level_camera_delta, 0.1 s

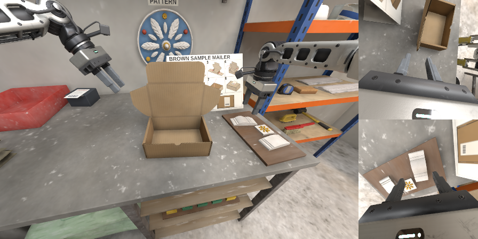R 309 270 449, 0 100 0, -4 0 100, 72. L -213 158 400, 50 87 2, 5 0 -100, 40. Base. Head 0 37. Camera 374, 0 60 80, 100 0 0

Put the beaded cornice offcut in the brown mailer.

R500512500500500500496 L500500500500500500500 B500500500
